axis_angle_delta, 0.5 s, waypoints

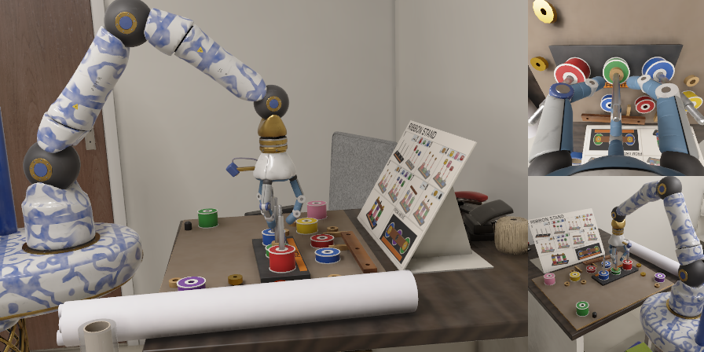R 504 -138 106, 0 0 -100, 72 70 0, 37, tips 0 -27 146, 23 13 146, -23 13 146. Base. Camera 68 -1286 449, 33 92 -20, 94 -35 -5

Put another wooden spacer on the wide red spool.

position: 1.1 -3.5 8.5; rotation: 0.20 0.98 0.00 0.1; gripper: 4.1; thumb: 0.0 -0.2 0.0; index: 0.2 0.1 0.0; middle: -0.2 0.1 0.0
base: 0.0 0.0 0.0
